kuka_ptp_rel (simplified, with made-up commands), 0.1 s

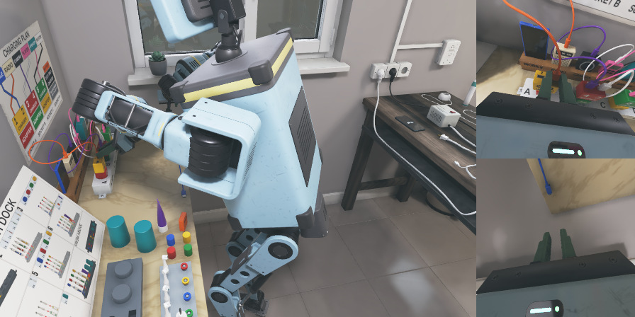R joints 105 57 -102 119 -137 104 -55, 478 -390 937, 33 -62 -71, 88 47 -1, 19. L joints 119 -8 -128 91 -128 94 139, 549 34 931, 76 44 -48, 50 -87 -1, 15. Torso joints 453. Base. Camera -177 796 1580, 23 -78 -58, -96 -29 2

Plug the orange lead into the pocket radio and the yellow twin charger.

L: PTP_REL {A1 -0.35, A2 -0.07, A3 -0.21, A4 -0.26, A5 -0.23, A6 -0.12, A7 0.11}
L: GRIP(0.0)
